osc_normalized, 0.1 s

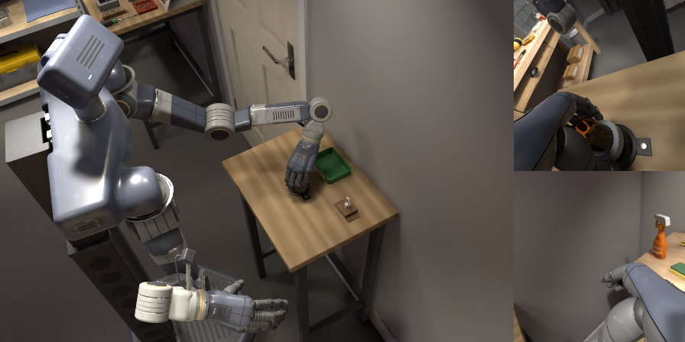R 245 -413 251, 66 33 -68, 56 -81 15, 96, tips 15 -12 123, 21 106 124, 4 106 125, -13 107 122, -28 104 102. L 510 -1 50, 0 0 -100, 82 57 0, 59, tips 15 -9 125, 21 -84 126, 4 -83 126, -13 -84 122, -27 -84 110. Base. Camera 171 -856 1197, 15 63 -76, 93 -35 -10

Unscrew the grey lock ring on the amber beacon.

[0.000, 0.000, 0.000, 0.000, 0.000, 0.000, -1.00, 0.000, 0.000, 0.000, 0.000, 0.000, 0.000, 0.000, 0.000, 0.000, 0.000, 0.000, 0.000, 0.000, 0.000, 0.000, 0.000, 0.000, 0.000, 0.001, 0.001, 0.027, 0.06, 0.000, 0.021, 0.000, 0.000, 0.000, 0.000, 0.000, -0.010, 0.000, 0.000, 0.000, 0.000, 0.000, 0.000, 0.000, 0.000, 0.000, 0.000]
